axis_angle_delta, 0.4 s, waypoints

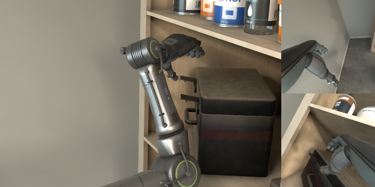R 742 -402 291, 69 -9 -72, 69 -24 69, 75, tips 18 9 148, 25 102 150, 5 102 149, -15 103 145, -33 105 130. L 349 563 330, 0 0 -100, -100 0 0, 114, tips 18 13 147, 25 -124 148, 5 -125 149, -15 -125 145, -33 -123 122. Camera -608 -831 631, 88 37 -30, 39 -92 1

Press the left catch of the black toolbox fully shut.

right position: 8.1 3.5 -1.0; rotation: -0.14 -0.13 -0.98 15.5; gripper: 7.5; thumb: 0.0 0.0 0.0; middle: 0.0 0.0 0.0; ring: 0.0 0.0 0.0
left position: 0.0 0.1 0.0; rotation: -0.86 -0.45 -0.23 0.1
